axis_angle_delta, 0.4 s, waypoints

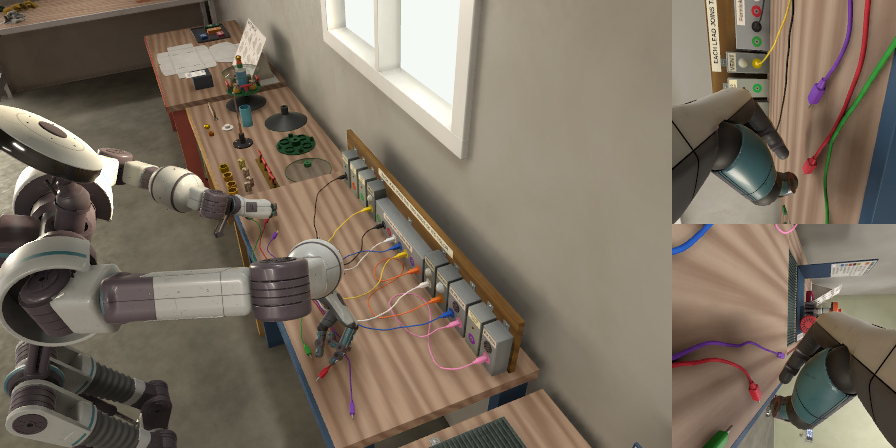R 607 -287 58, -63 -46 -63, 57 -82 3, 9, tips 22 37 153, 23 79 155, 9 55 93. L 621 414 48, 33 70 -63, -92 40 -3, 9, tips 21 -37 153, 23 -80 155, 9 -54 93. Base. Camera 375 -1187 1194, 24 76 -61, 93 -35 -7

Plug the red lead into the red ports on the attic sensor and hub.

right position: -0.7 -0.3 -0.8; rotation: -0.26 0.13 -0.96 1.3; gripper: 1.0; thumb: 0.0 0.0 0.0; index: 0.0 0.0 0.0; middle: 0.0 0.0 0.0
left position: 0.0 0.0 0.1; gripper: 0.9; thumb: 0.0 0.0 0.0; index: 0.0 0.0 0.0; middle: 0.0 0.0 0.0
base: 0.0 0.0 0.0
